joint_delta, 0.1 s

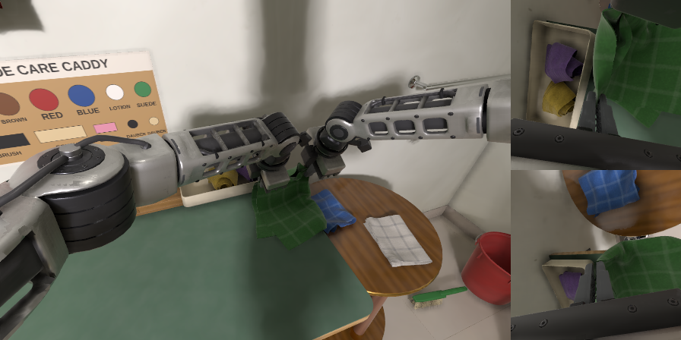R joints 101 40 -122 81 85 -44 -52, 609 -241 874, 46 7 -89, -87 -14 -47, 4. L joints 85 -17 -99 43 66 -68 -13, 587 -116 874, 47 1 -88, -87 -18 -47, 4. Torso joints 378. Base. Head -10 37. Camera 126 -15 1265, 79 -14 -60, -17 -98 0

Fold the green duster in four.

R504503501505499497502501 L503502502504501497501502
